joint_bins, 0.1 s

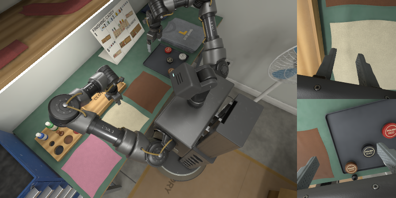R joints -47 144 62 107 -79 32 150, 505 -271 193, 0 0 -100, 10 -100 0, 110. L joints 121 21 -111 119 -69 21 -93, 462 164 101, 0 1 -100, -99 17 0, 38. Torso joints 590. Base. Camera 13 352 958, 31 -33 -89, -77 -63 -4

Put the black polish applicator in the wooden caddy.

128 128 128 128 128 128 128 255 129 117 131 128 131 129 133 88 128 128 128 128
